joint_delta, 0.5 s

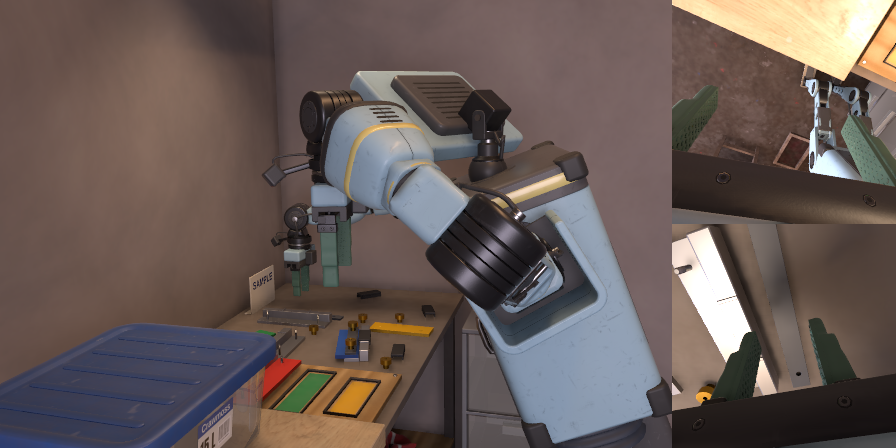R joints 116 54 -110 56 -78 78 13, 568 -539 77, 0 0 -100, -23 -97 0, 44. L joints 169 73 -108 119 -56 115 -129, 311 368 365, 0 1 -100, 0 -100 -1, 110. Torso joints 453. Base. Camera 160 1282 589, 16 -97 -17, -99 -16 -3

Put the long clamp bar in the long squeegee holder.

R475534462580496428540500 L498500498500498498499500 T501
